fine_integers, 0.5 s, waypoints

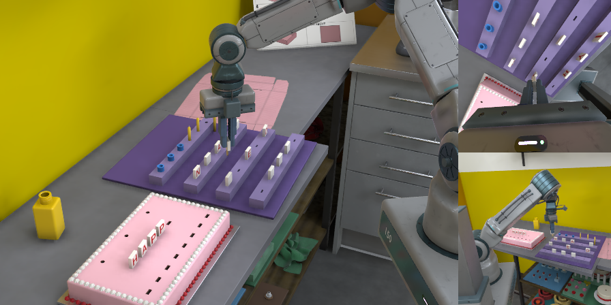R 451 -344 135, 0 0 -100, -99 -17 0, 7. Base. Camera 599 847 804, -11 -86 -50, -99 13 0
45071,-34359,13463,23978,-20294,-31,675,0,0,0

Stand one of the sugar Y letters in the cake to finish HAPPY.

48876,-29774,14095,29546,-10641,-15,606,-1,0,-6
